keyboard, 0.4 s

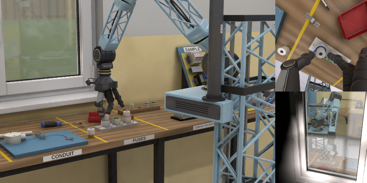R -157 461 1957, 0 100 -1, 41 1 91, 40, tips 0 -33 176, 30 123 159, 0 31 178, -30 122 160. Camera 547, 0 18 98, 100 0 0

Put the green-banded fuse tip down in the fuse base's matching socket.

> d39 r27 w63 q7 x1 index 0 2 -2 ring 0 1 0
